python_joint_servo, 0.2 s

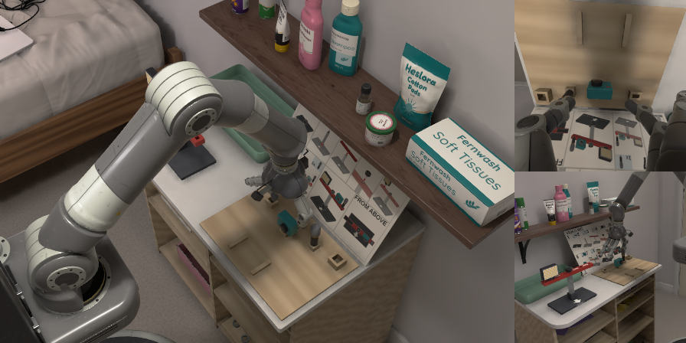R joints 13 38 19 108 -32 37 -83, 607 19 112, 9 0 -100, -5 100 0, 87, tips 0 -56 176, 30 125 157, 0 54 178, -30 124 157. Torso joints 714. Camera 8 -733 1371, 36 54 -76, 83 -56 0
arm.servo_j([0.226, 0.672, 0.323, 1.881, -0.551, 0.650, -1.447])
arm.gripper.move(0.087)
arm.move_thumb(0.000, -0.056, 0.176)
arm.move_index(0.030, 0.125, 0.157)
arm.move_middle(0.000, 0.054, 0.178)
arm.move_ring(-0.030, 0.124, 0.157)
torso.move(0.714)

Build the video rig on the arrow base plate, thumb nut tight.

arm.servo_j([0.213, 0.704, 0.307, 1.879, -0.557, 0.614, -1.423])
arm.gripper.move(0.077)
arm.move_thumb(0.000, -0.051, 0.176)
arm.move_middle(0.000, 0.049, 0.178)
arm.move_ring(-0.030, 0.125, 0.157)
